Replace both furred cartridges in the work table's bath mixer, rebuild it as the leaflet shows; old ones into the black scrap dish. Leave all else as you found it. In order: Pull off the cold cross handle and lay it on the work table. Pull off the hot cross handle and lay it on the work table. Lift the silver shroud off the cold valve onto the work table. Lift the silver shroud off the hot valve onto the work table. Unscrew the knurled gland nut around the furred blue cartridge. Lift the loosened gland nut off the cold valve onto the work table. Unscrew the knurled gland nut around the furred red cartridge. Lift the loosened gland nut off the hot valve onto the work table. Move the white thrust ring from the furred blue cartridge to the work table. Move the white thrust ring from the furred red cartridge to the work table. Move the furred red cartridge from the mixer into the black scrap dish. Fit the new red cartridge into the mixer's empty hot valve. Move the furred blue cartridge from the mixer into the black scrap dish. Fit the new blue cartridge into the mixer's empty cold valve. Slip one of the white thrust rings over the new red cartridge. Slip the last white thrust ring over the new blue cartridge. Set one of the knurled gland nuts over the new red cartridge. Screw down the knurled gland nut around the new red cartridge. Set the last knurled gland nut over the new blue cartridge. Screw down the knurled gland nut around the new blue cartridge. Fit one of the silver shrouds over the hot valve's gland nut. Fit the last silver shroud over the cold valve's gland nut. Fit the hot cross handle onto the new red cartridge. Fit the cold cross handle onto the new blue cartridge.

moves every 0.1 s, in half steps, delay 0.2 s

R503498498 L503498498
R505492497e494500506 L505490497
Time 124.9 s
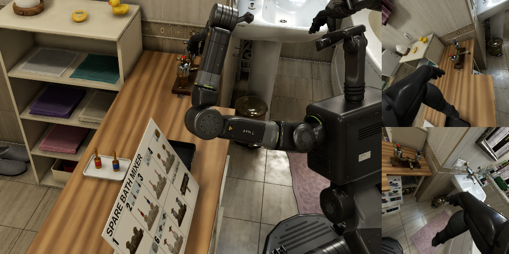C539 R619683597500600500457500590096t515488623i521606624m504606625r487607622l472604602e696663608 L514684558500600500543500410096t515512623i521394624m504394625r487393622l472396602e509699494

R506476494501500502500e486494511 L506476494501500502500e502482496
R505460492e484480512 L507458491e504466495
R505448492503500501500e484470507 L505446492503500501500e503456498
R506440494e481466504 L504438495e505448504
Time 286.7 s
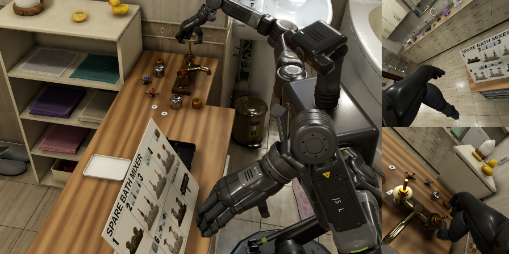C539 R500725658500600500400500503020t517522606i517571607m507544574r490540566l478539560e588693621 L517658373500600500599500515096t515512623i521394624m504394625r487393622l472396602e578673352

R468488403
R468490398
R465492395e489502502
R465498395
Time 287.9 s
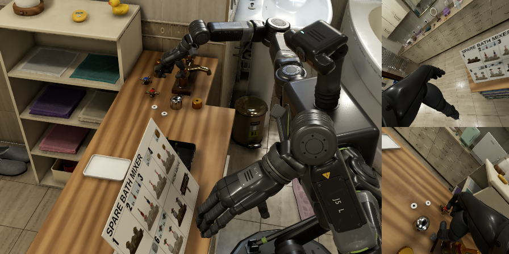C539 R481734600500600500400500503020t517522606i517571607m507544574r490540566l478539560e581691621 L517658373500600500599500515096t515512623i521394624m504394625r487393622l472396602e578673352

R479552433
R487550454
R493550476
R498554492
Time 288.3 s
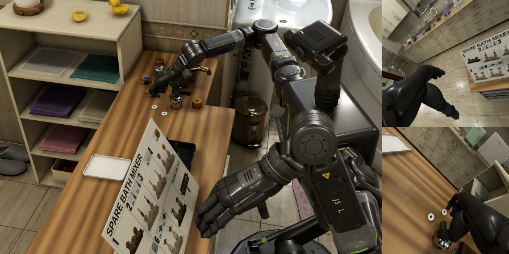C539 R476746584500600500400500503020t517522606i517571607m507544574r490540566l478539560e571693620 L517658373500600500599500515096t515512623i521394624m504394625r487393622l472396602e578673352

R500546500
R503534501
R503518501
hold
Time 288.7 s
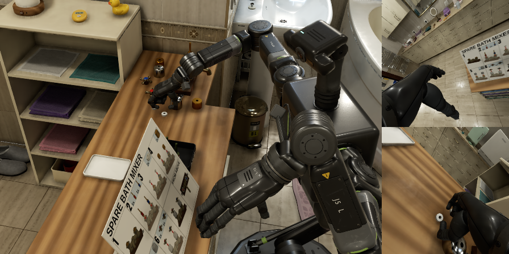C539 R475756582500600500400500503020t517522606i517571607m507544574r490540566l478539560e567694620 L517658373500600500599500515096t515512623i521394624m504394625r487393622l472396602e578673352

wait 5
R501500502
hold
hold
hold
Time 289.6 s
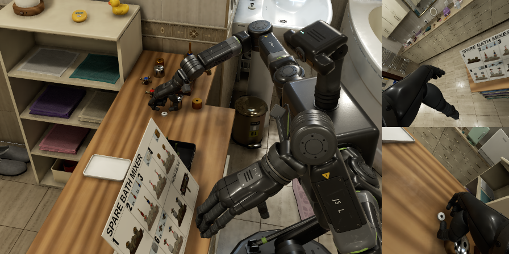C539 R475758582500600500400500503020t517522606i517571607m507544574r490540566l478539560e567694620 L517658373500600500599500515096t515512623i521394624m504394625r487393622l472396602e578673352

R501506497t500504500i500496500
R500514496t500503499i500498499m500500499r500500499l500500499
R501518497t500502500i500499500m499500500r500500499l501500500
R502518499t500499500i500499500
R500510500t500502500i500497500m500500499r500500499l500500499
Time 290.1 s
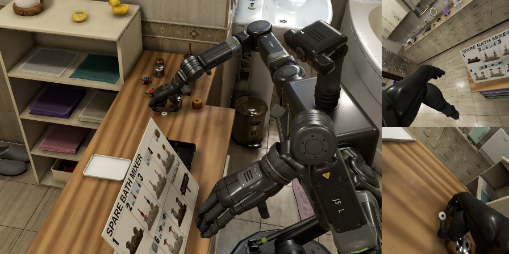C539 R475759582500600500400500503017t517525606i517569607m507544574r490540566l478539560e567694620 L517658373500600500599500515096t515512623i521394624m504394625r487393622l472396602e578673352

Rt500499500i500500501m501500500r500500501l500500501
Rt500502500i500498500r500501500l500500499
R502498499t500501500i500500501m500500501r500500501l500500501
Ri500498499l500500499
